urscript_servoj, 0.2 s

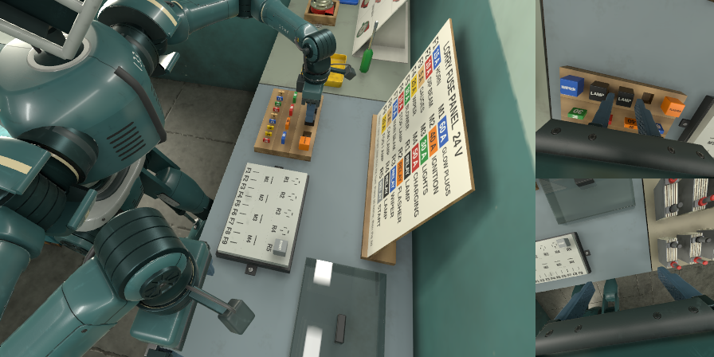R joints 107 73 -77 120 -71 112 -129, 342 -318 251, 1 0 -100, 0 -100 0, 110. L joints 73 61 -75 107 -97 93 -136, 439 292 64, 0 0 -100, -2 -100 0, 37. Torso joints 368. Base. Camera 473 -401 726, -13 55 -82, 98 21 -2
servoj([1.8619, 1.2732, -1.3437, 2.0861, -1.2318, 1.9561, -2.2533]) # right
rq_move(0) # right
servoj([1.2825, 1.0602, -1.3108, 1.8640, -1.6993, 1.6168, -2.3799]) # left
rq_move(170) # left
set_torso([0.368])
set_base([0.000, 0.000, 0.0000])

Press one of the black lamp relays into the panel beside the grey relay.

servoj([1.2554, 1.0548, -1.3232, 1.8565, -1.7231, 1.5861, -2.3812]) # left
set_base([0.000, 0.000, -0.0001])
